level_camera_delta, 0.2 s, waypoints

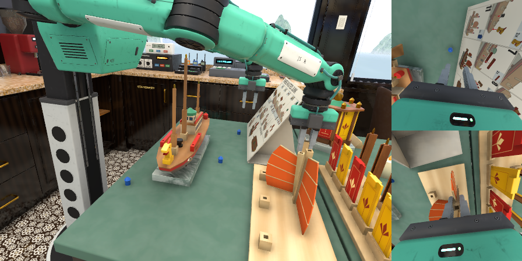R 329 273 589, 0 100 -1, 96 0 -26, 15. L 249 253 975, 0 100 0, 97 0 -23, 33. Base. Camera 1200, 2 36 93, 100 -4 0

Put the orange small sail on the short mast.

R493457505500500500487 L500500500500500500500 B500500500
